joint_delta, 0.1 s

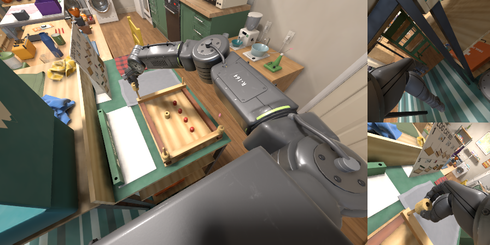R joints 92 14 -112 54 86 -38 30, 709 -61 989, 3 1 -100, 94 33 4, 22, tips 12 21 104, 20 57 105, 5 55 105, -8 36 47, -18 35 42. L joints -64 54 -13 117 -49 -30 97, 141 320 719, 0 0 -100, -100 0 0, 81, tips 13 10 103, 18 -89 104, 3 -90 105, -11 -90 102, -24 -88 86. Torso joints 770. Base. Camera 116 -32 1434, 50 -26 -83, -47 -88 0

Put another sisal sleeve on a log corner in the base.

R491497500492497506498485t503523492i498488496m500492496r500499501l500500500 B500500500
